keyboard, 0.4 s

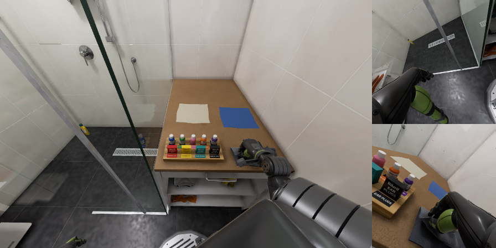R 287 531 382, 0 94 35, -1 -35 94, 0, tips 12 36 124, 22 50 126, 3 48 126, -13 47 122, -28 49 110. L -404 696 4, 7 99 -15, 45 -17 -88, 96, tips 15 12 123, 21 -106 124, 4 -106 125, -13 -107 122, -28 -104 102. Base. Head -27 42. Camera 1420, 0 67 74, 100 0 0

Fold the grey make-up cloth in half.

R> a11 f25 s28 i8
